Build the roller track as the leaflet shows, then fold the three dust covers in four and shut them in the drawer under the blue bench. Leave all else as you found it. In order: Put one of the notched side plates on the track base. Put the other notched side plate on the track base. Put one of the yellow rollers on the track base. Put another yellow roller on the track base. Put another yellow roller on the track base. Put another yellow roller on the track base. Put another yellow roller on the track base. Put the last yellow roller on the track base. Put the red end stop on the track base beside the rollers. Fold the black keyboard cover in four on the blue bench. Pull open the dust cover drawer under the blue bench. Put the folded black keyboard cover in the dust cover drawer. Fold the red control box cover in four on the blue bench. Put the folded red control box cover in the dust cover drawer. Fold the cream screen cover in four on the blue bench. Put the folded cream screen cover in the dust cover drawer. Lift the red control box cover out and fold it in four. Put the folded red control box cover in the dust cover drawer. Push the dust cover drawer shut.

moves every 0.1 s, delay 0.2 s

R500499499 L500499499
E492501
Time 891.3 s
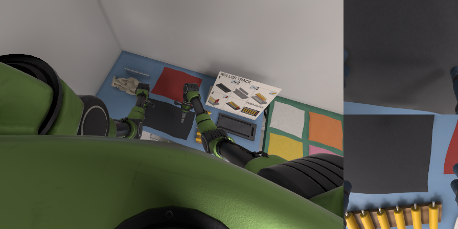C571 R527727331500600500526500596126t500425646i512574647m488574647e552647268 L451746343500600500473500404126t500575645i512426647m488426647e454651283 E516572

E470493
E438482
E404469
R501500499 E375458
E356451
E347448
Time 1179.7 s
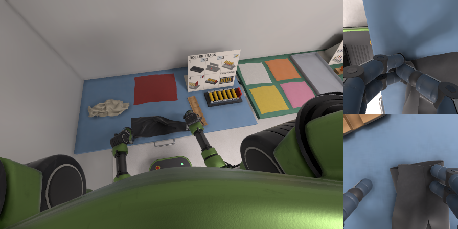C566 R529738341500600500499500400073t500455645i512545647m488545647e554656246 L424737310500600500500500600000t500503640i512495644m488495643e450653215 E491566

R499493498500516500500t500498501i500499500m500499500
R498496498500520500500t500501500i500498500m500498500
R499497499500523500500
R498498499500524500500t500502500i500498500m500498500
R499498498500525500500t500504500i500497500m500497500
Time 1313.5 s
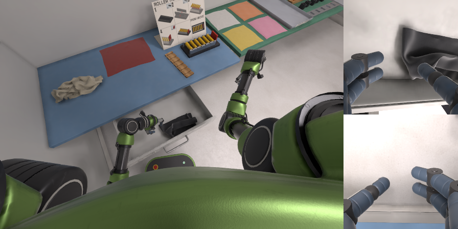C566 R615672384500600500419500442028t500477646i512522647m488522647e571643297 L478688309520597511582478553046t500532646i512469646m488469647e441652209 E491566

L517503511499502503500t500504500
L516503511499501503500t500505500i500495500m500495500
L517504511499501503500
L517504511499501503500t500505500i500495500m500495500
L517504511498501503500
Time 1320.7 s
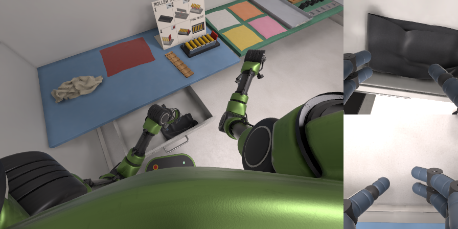C567 R615672384500600500419500442028t500477646i512522647m488522647e571643297 L502686314501600501583499555073t500545645i512455647m488455647e443656234 E491566

L515507507502501496500t500490499i500508499m500508499
L515506507502501496500t500501500i500502500m500501500
L515507507502501496500t500498500i500504500m500504500
L515507508503501496500t500498500
L515507508t500492499i500505499m500505499
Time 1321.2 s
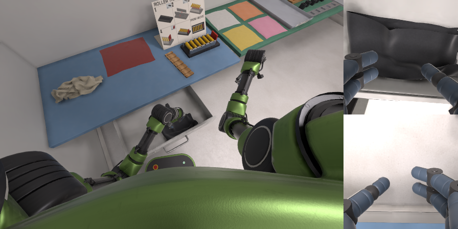C567 R615672384500600500419500442028t500477646i512522647m488522647e571643297 L508688317505600503584494553056t500536645i512463646m488463646e444656236 E491566

L515506508503501497500t500499500i500501500m500501500
L515507508502502497500t500491499i500508499m500508499
L515507508502502496500t500499501i500503501m500503501
L515507508502502496500t500495500i500504500m500504500
L515507508502501496500t500486496i500511498m500511498
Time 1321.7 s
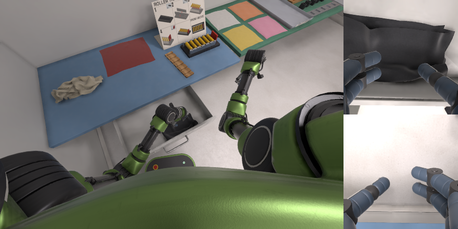C567 R615672384500600500419500442028t500477646i512522647m488522647e571643297 L514691321509599505585489552044t500529645i512469646m488469646e446656238 E491566

L516506508502501496500t500497500i500505500m500505500
L515507507502501496500i500503501m500503501
L515507507503501497500t500499501i500502500m500502500
L515507507503501497500t500499501i500502500m500502500
L515506508502501497500t500495499i500504499m500504499
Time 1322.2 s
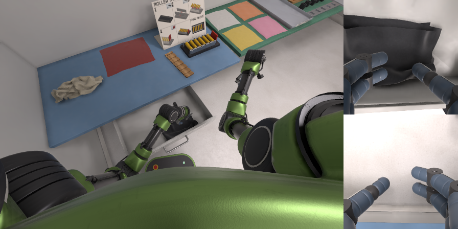C567 R615672384500600500419500442028t500477646i512522647m488522647e571643297 L520694324514599507585484550032t500524645i512475646m488475646e448656241 E491566

L515506508502502496500t500487495i500512497m500512497
L515507508502502496500t500497501i500503501m500503501
L514508507502502496500t500500502i500502501m500502501
L514508507502501497500t500504502i500498501m500498501
L510511505502501498500t500493497i500506498m500506498
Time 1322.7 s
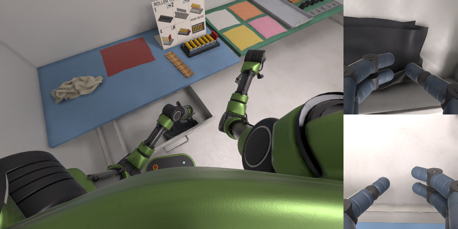C567 R615672384500600500419500442028t500477646i512522647m488522647e571643297 L526697328518598510585479548016t500516644i512483646m488483646e450655244 E491566

L507515503t500499500i500501500m500501500
L503519501501500499500t500493498i500505499m500505499
L501520500t500489496i500508497m500508497
L499519499t500502501i500499501m500499501
L499516499t500508503m500495502
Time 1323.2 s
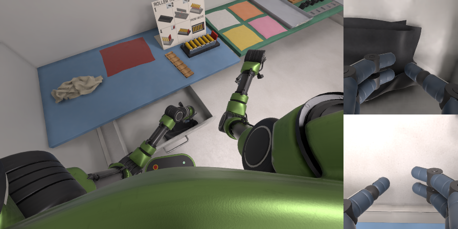C567 R615672384500600500419500442028t500477646i512522647m488522647e571643297 L530703330521597511585476546009t500512643i512486645m488486645e452655246 E491566

L499512499t500510504
L499509499m500497501
hold
hold
hold
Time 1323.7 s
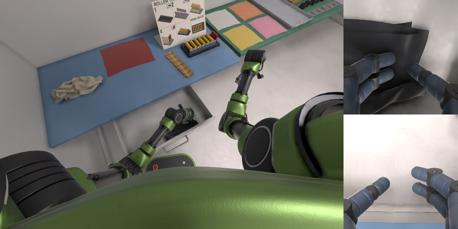C567 R615672384500600500419500442028t500477646i512522647m488522647e571643297 L530708330521597512585476546017t500517645i512484646m488484646e452655245 E491566

hold
L500501499
L500502499
hold
hold
hold
